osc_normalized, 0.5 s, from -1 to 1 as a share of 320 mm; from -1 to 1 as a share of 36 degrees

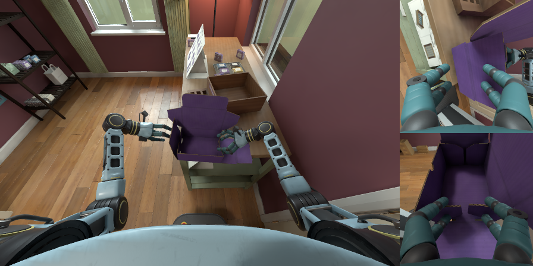R 478 -109 884, 5 82 -58, 100 -6 1, 62, tips 19 -39 131, 19 40 131, -19 38 131, -19 -38 131. L 494 166 941, 22 -73 -64, -21 -68 70, 57, tips 19 36 131, 19 -37 131, -19 -36 131, -19 36 131. Base. Head 0 54. Camera 123 1 1476, 58 0 -81, 0 -100 0

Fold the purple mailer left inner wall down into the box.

[0.000, 0.000, 0.000, 0.000, 0.000, 0.000, -0.12, 0.000, 0.000, 0.000, 0.000, -0.005, -0.001, 0.000, 0.000, 0.000, 0.000, 0.000, 0.000, 0.003, -0.107, -0.001, -0.032, -0.100, 0.228, 0.21, 0.000, -0.005, -0.001, 0.000, 0.005, -0.002, 0.000, 0.006, 0.000, 0.000, -0.005, 0.000, 0.000, 0.000, 0.000, 0.000, 0.000]
